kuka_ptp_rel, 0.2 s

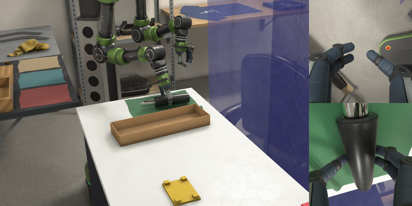R joints 24 -20 124 -8 -75 -142, 361 -317 823, 6 28 -96, -54 82 20, 43, tips 0 -30 144, 12 31 146, -12 31 146. L joints -28 -9 124 17 -112 101, 362 102 868, 18 38 -91, -37 -83 -41, 22, tips 0 20 145, 12 -19 147, -12 -19 147. Torso joints 626. Base. Camera 830 -1997 1604, -28 87 -42, 96 28 -5

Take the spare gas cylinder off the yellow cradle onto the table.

R: PTP_REL {A1 -0.11, A2 -0.03, A3 -0.63, A4 -0.08, A5 0.63, A6 0.20}
R: GRIP(28.6)
L: GRIP(22.4)
